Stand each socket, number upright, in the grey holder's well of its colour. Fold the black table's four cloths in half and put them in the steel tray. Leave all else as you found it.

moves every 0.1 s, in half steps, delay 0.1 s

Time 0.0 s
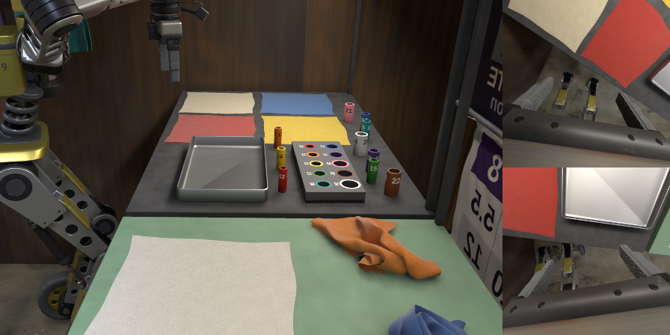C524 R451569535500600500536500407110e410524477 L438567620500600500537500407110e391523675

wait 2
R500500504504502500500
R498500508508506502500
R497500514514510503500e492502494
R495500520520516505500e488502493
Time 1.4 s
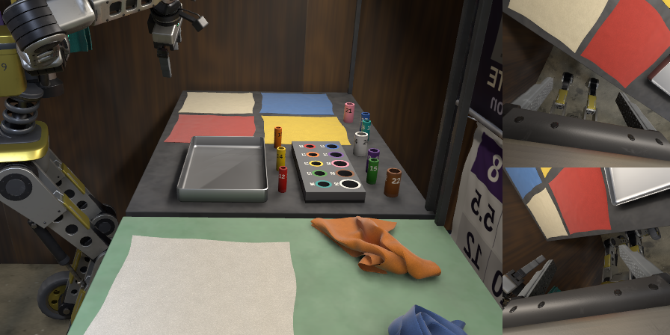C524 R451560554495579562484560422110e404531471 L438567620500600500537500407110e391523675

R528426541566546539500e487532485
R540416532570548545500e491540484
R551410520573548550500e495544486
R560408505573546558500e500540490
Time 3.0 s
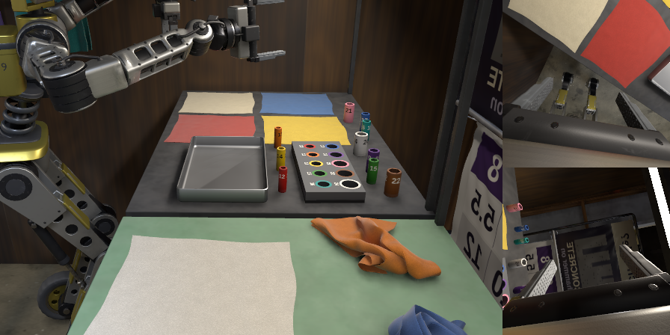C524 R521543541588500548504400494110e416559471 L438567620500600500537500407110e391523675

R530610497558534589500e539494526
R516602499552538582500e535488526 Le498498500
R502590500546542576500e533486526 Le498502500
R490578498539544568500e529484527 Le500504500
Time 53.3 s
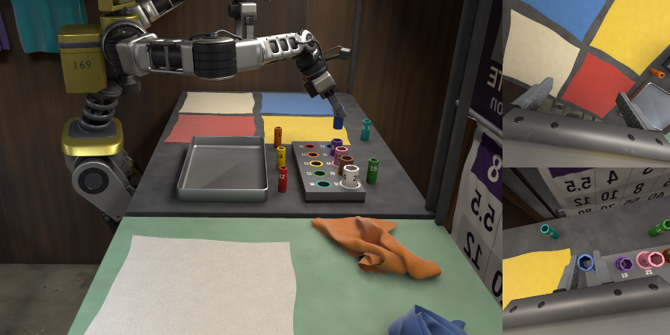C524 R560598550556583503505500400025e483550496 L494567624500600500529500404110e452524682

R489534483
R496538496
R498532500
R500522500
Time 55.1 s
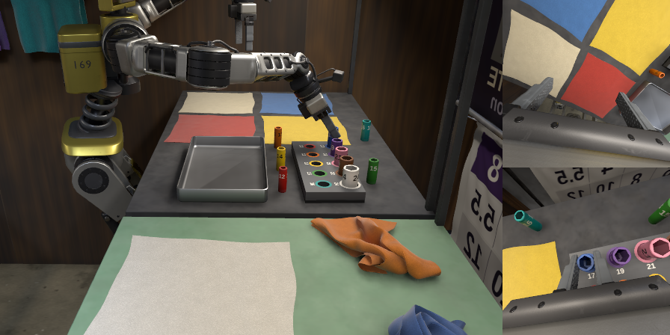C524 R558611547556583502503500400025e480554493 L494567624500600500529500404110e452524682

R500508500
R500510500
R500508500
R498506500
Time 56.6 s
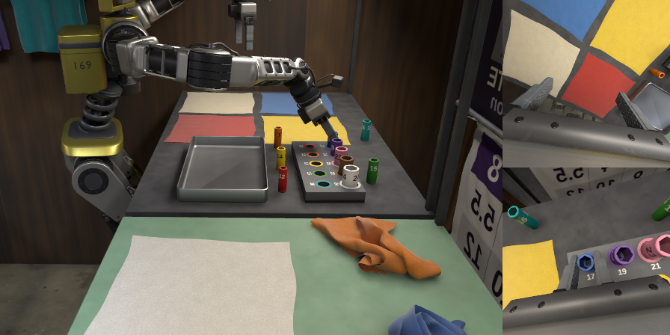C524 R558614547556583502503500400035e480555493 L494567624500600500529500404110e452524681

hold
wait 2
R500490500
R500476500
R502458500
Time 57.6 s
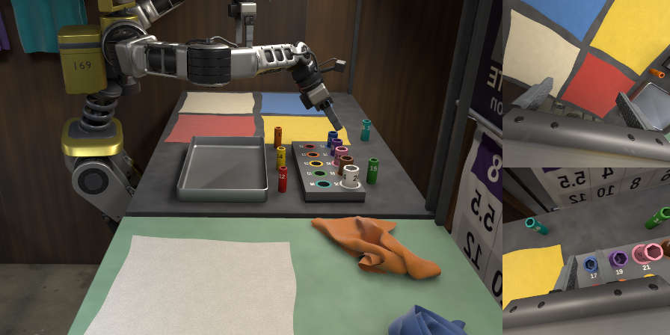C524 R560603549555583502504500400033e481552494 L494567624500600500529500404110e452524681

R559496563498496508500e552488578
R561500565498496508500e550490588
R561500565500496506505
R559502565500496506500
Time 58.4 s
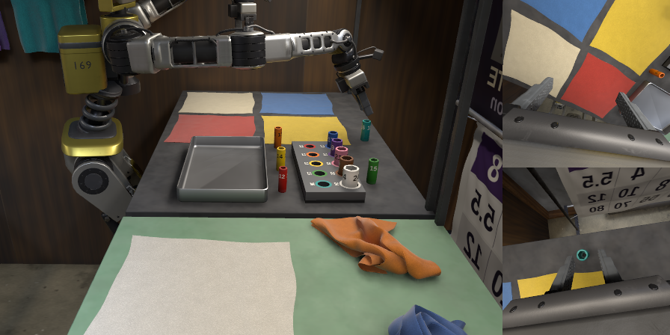C524 R584603575546589504509500400041e499552532 L494567624500600500529500404110e452524681

R506550506500500500500
R502546498
R500536498
R500526500
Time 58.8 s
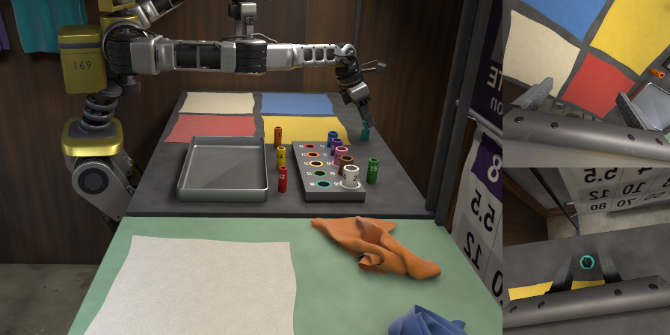C524 R586613577545589504509500400041e500558538 L494567624500600500529500404110e452524681

R500516500
hold
R500502498
hold
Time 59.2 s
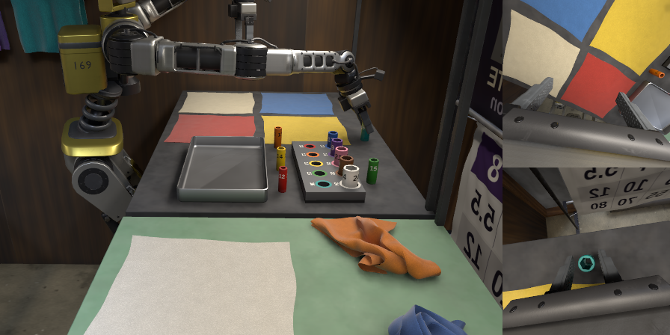C524 R586617577545589504509500400041e500560538 L494567624500600500529500404110e452524681

hold
hold
R500500500500500500460
hold
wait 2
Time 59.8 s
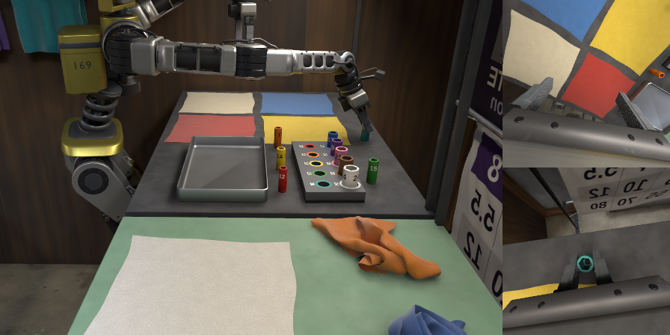C524 R586617577545589504509500400024e500560538 L494567624500600500529500404110e452524682

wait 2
R500488500
R500472500
R500454500e500472496 Le500500500
R500442500e500466498
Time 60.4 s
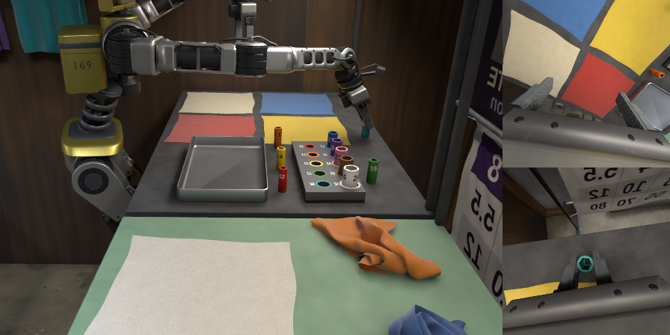C524 R586613577545589504509500400024e500559538 L494567624500600500529500404110e452524682

R498430498e498462496
R496426492
R482448467
R471478439
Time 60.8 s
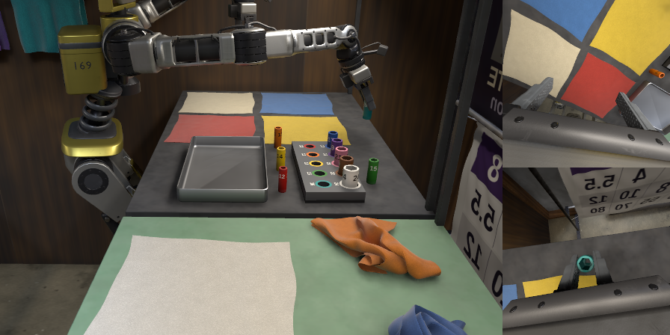C524 R585598576545589504510500400024e499551537 L494567624500600500529500404110e452524681

R466494422500502500500
R462498422
R460500422500502500500
R462502420
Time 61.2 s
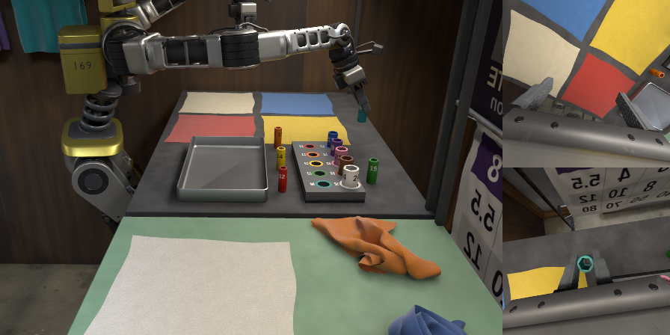C524 R578597559546589503508500400024e495549517 L494567624500600500529500404110e452524681

R462500420500502502500
R462498422
R462498422500502500500e453498436
R462500420
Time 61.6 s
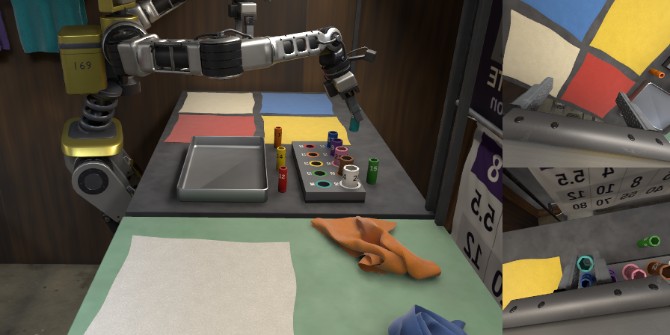C524 R569597541545589503507500400024e486550501 L494567624500600500529500404110e452524681

R462500422
R462500422500502502500
R462500420
R462500420500502500500
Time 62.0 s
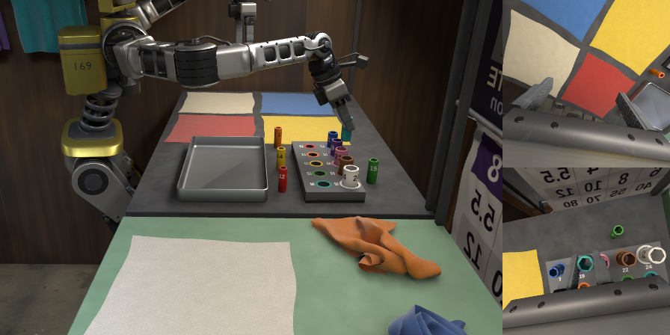C524 R561597523545589503506500400024e475551488 L494567624500600500529500404110e452524681

R462498422
R462498422500502500500
R462500422
R462502422500502500500
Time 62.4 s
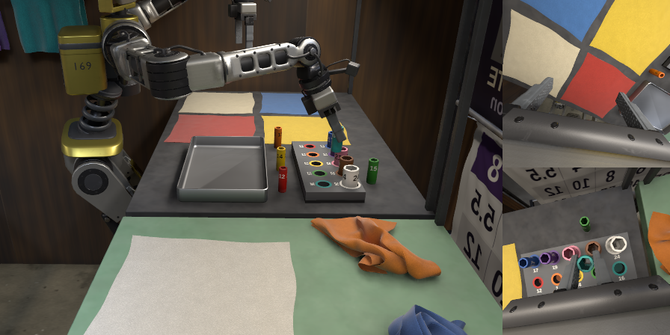C524 R552597506545589502505500400024e462555479 L494567624500600500529500404110e452524681

R466504430
R471510441498502500500
R482526463
R493540484
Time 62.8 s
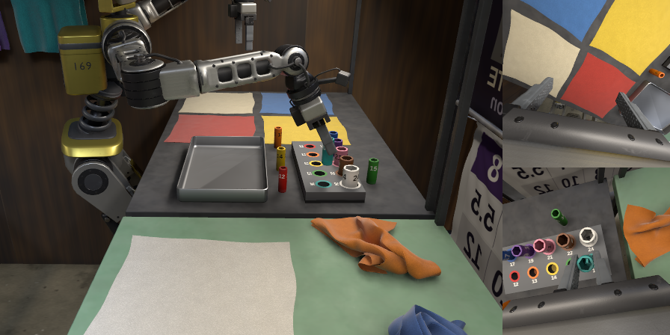C524 R545599491546589501503500400024e451558474 L494567624500600500529500404110e452524681

R498542496
R500534500
R500522500
R500514500
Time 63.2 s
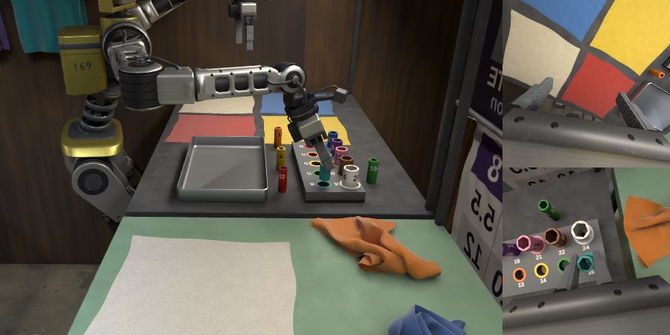C524 R545607490546589501503499400024e450558473 L494567624500600500529500404110e452524681

hold
hold
hold
R500500502
R498502502
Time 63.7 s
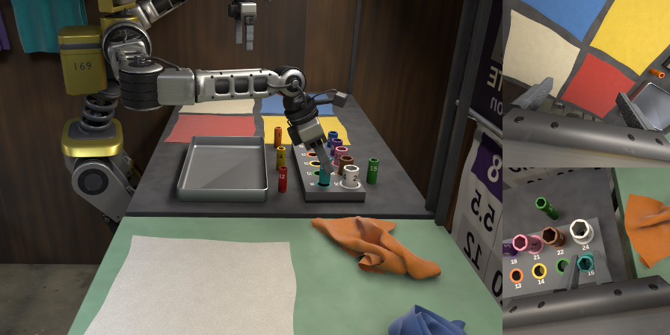C524 R545609490546589501503499400024e450559473 L494567624500600500529500404110e452524681

R496504502
R496506500
R498506500
R500508500
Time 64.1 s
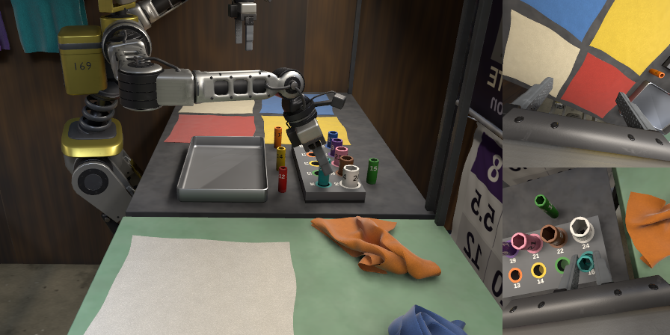C524 R544610490546589501503499400024e449559473 L494567624500600500529500404110e452524681

R500508500
R500508500
R500508500
R500510500
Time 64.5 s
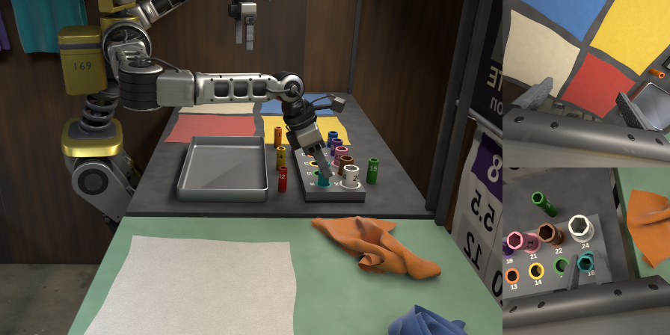C524 R544612490546589501503499400024e449559473 L494567624500600500529500404110e452524681

R500510500
R500510500
R500508500
R500506500
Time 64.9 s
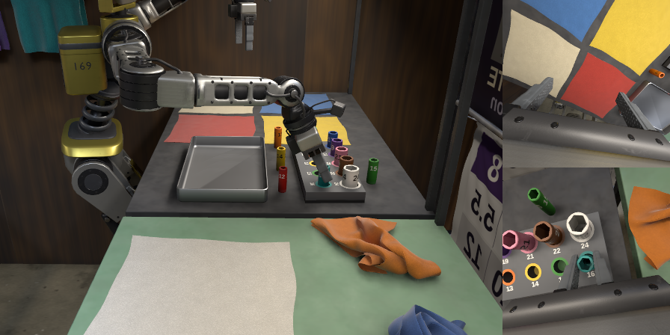C524 R545614490546589501503499400024e450559473 L494567624500600500529500404110e452524681

R500504500
R500504500
hold
hold
R500504500500500500510
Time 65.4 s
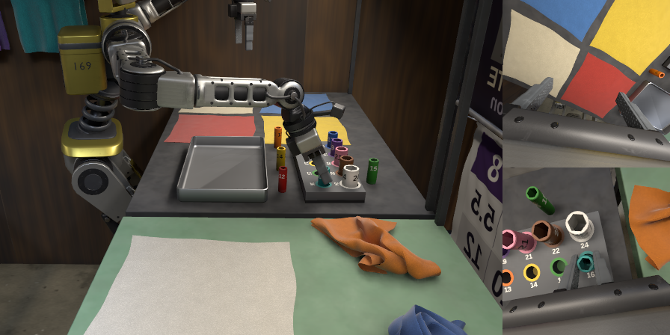C524 R545615490546589501503499400024e450559473 L494567624500600500529500404110e452524681

R500504500500500500507
hold
hold
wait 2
R500486500
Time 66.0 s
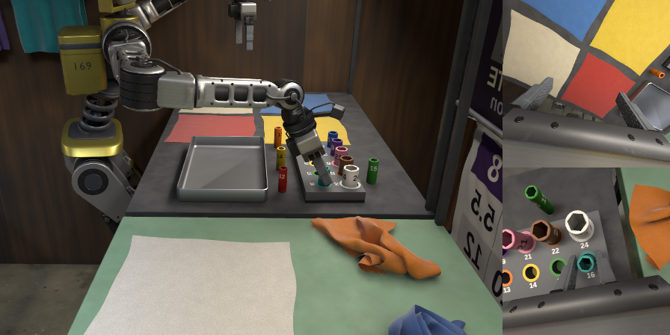C524 R545616490546589501503499400031e450559473 L494567624500600500529500404110e452524681

R500470500
R500456500
R506448504500500502503
R527456515500500504500
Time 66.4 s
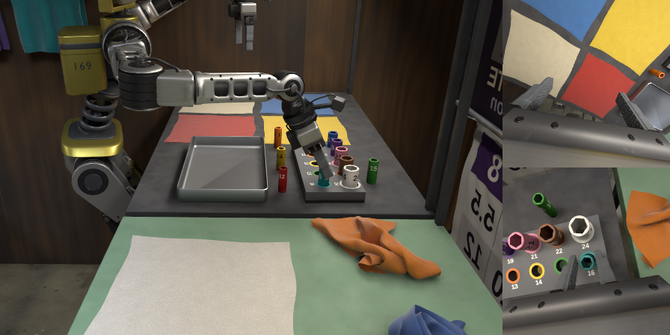C524 R545610490546589501503499400031e449559473 L494567624500600500529500404110e452524681

R551470527500500506500e561482527
R570486537500502506500e578476540
R578498542500502508505e591476552
R582500542500500508500
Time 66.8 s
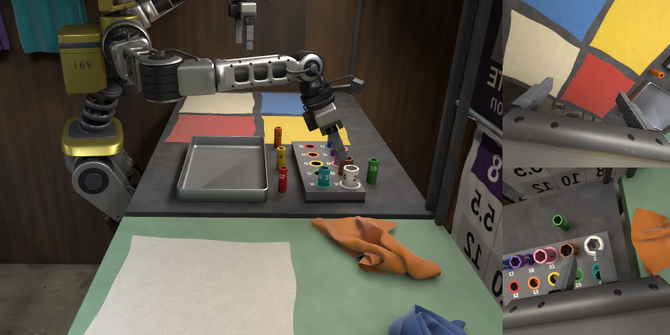C524 R555603496542591501503500400034e461555478 L494567624500600500529500404110e452524681

R578504542500500508500
R568510537500500506500
R554520529500500504500
R531536516
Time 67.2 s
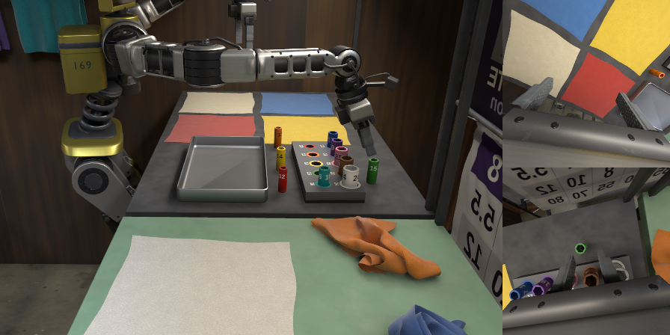C524 R571604505536593502503501400039e480553493 L494567624500600500529500404110e452524681

R512548505
R502546498
R500536500
R500526500
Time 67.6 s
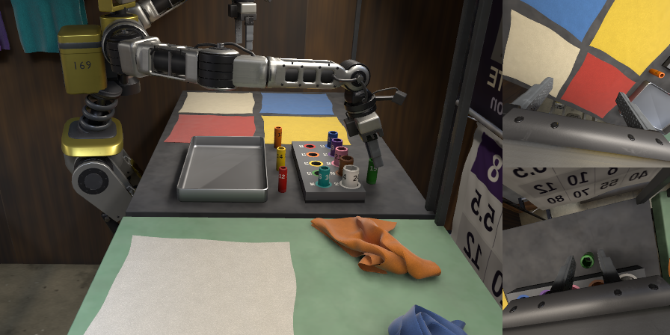C524 R576613507535593502503501400039e485556498 L494567624500600500529500404110e452524681

R500516500
R500508500
hold
hold
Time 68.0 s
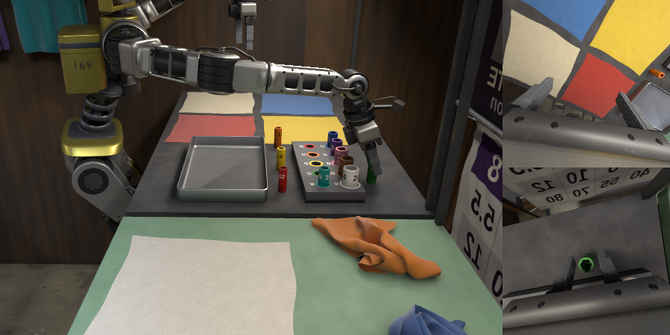C524 R576617507536593502503501400039e485558498 L494567624500600500529500404110e452524681

R500500500500500500461
hold
hold
hold
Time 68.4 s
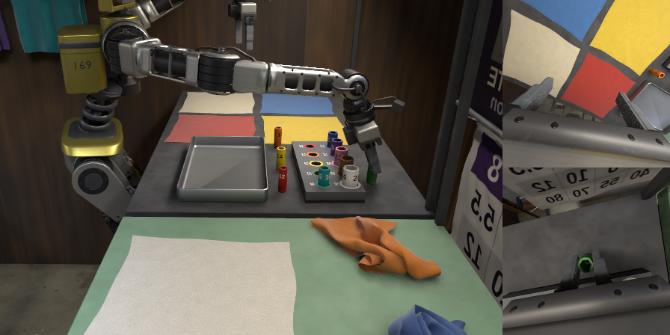C524 R576617507536593502503501400023e485558498 L494567624500600500529500404110e452524681

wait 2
R500488500
R500474500
R500458500e500476500
R498448500
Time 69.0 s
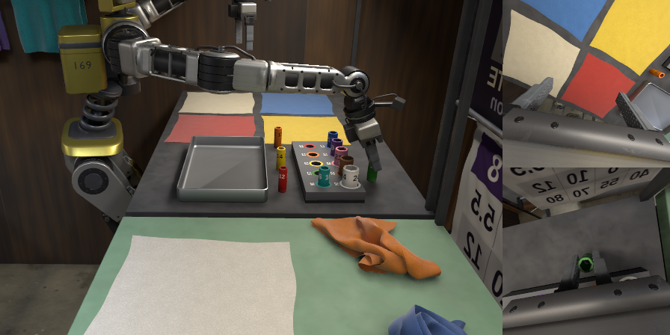C524 R576614507536593502503501400023e485557498 L494567624500600500529500404110e452524681

R498434502
R494428500
R472446497
R448470495498502500500
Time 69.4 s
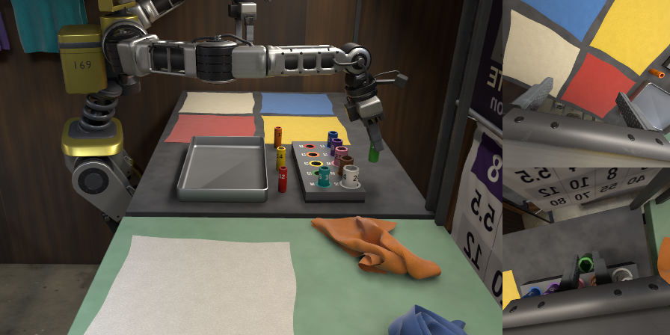C524 R575601508536593502503501400023e484551497 L494567624500600500529500404110e452524682

R432488493
R422496494500502502500
R420500494502502502500
R422502494
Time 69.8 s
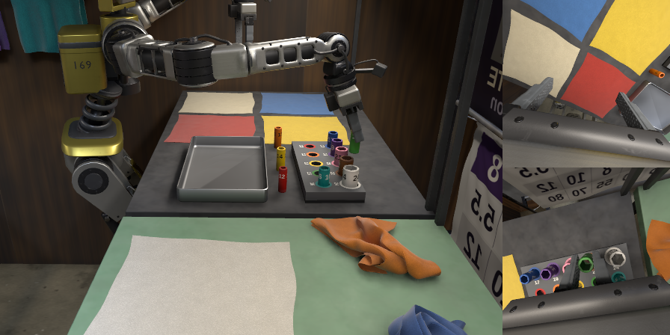C524 R561597506536593500501500400023e472551486 L494567624500600500529500404110e452524682

R430506493
R442514495
R466528498500502500500
R488540499
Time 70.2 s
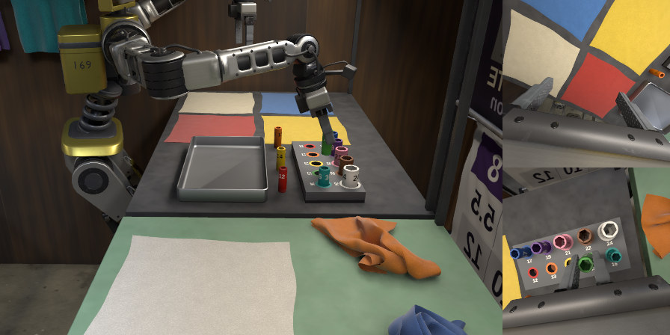C524 R545598505536593501501500400023e459555477 L494567624500600500529500404110e452524682

R498540500
R500532500
R500522500
R500514500
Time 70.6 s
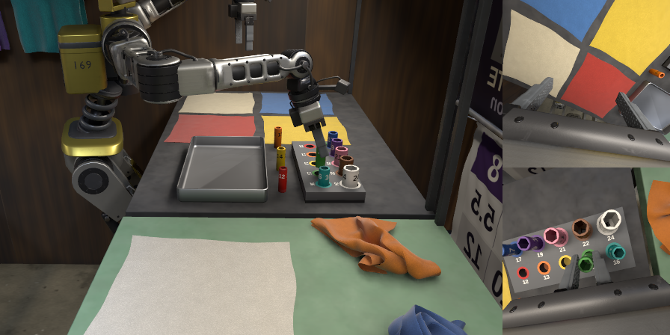C524 R544606505536593500500500400023e458556476 L494567624500600500529500404110e452524682

hold
hold
hold
R500500500
R500502498
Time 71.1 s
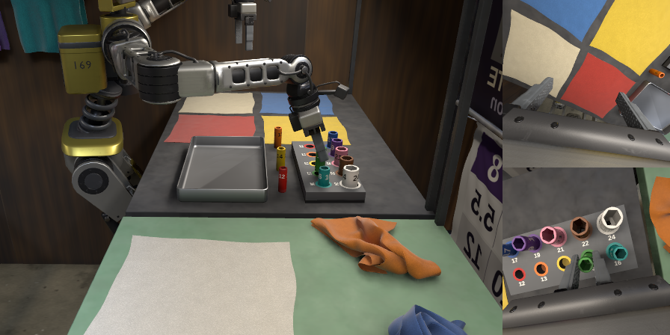C524 R544608505536593500500500400023e458556476 L494567624500600500529500404110e452524682

R500504498
R500506500
R500508500
R500508500
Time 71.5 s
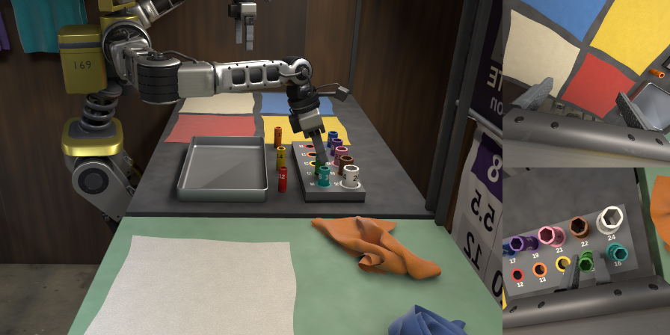C524 R544609504536593500500500400023e458556476 L494567624500600500529500404110e452524682

R500508500
R500508500
R500510500
R500510500
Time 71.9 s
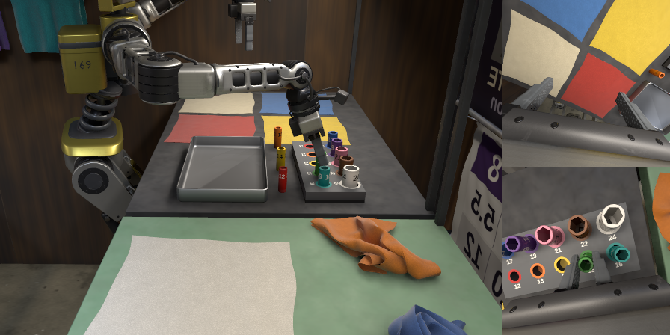C524 R544611504536593500500500400023e458557476 L494567624500600500529500404110e452524682

R500508500
R500508500
R498508500
R500506500
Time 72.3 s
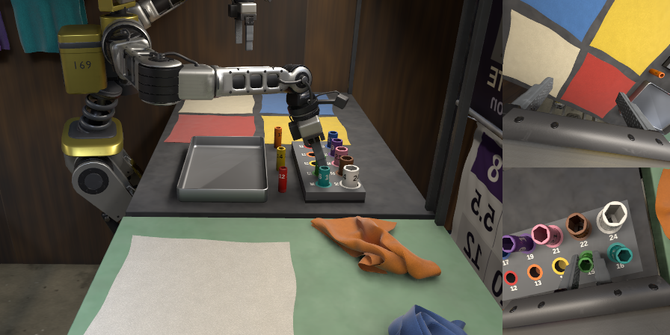C524 R544614504536593500500500400023e458557476 L494567624500600500529500404110e452524682

R500506500
R500506500
hold
R500502500
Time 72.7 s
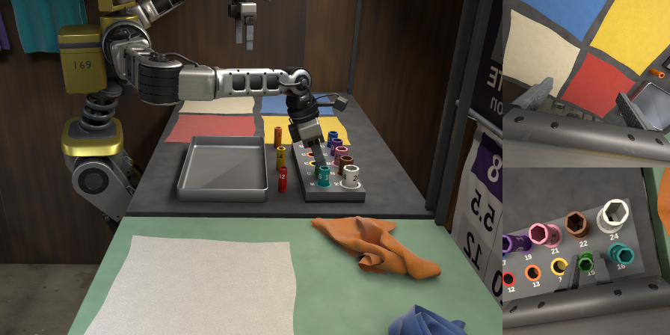C524 R544615504536593500500500400023e458557476 L494567624500600500529500404110e452524682

hold
hold
R500504500500500500510
R500504500500500500507
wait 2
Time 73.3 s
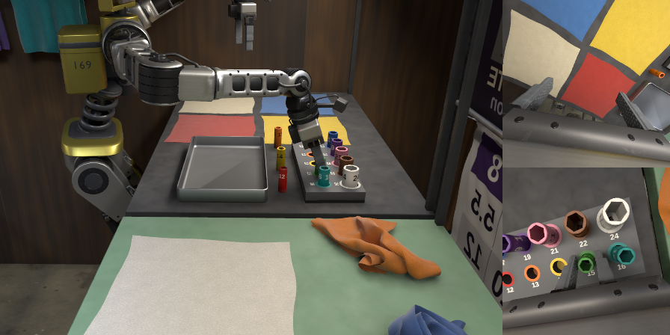C524 R544615504536593500500500400030e458557476 L494567624500600500529500404110e452524682

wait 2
R500488500
R500474500
R500460500
R496452502500500502503
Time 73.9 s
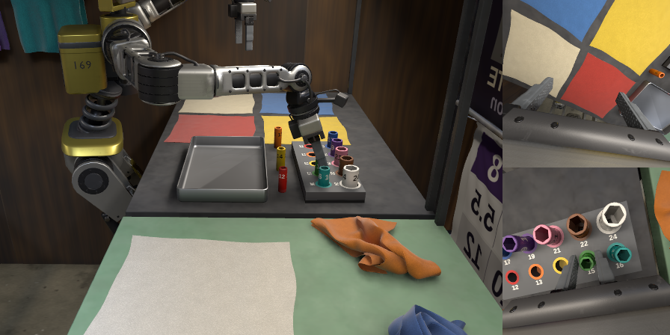C524 R544611504536593500500500400030e458557476 L494567624500600500529500404110e452524682

R483454515500498506500
R465466530498498510500
R450480541499498514500
R438496549499498518505
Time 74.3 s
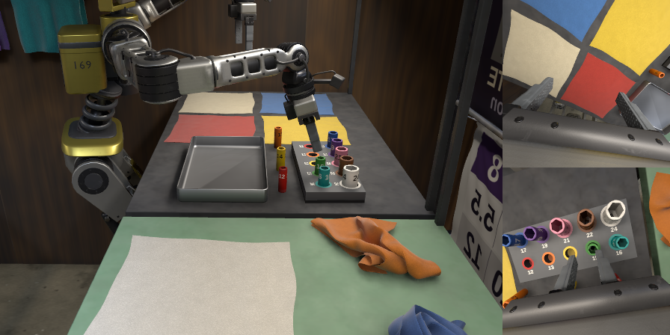C524 R539603509531595500501500400033e457556476 L494567624500600500529500404110e452524682

R435502553501498520500
R435504553501498520500
R448516543499498516500
R465530530498498510500
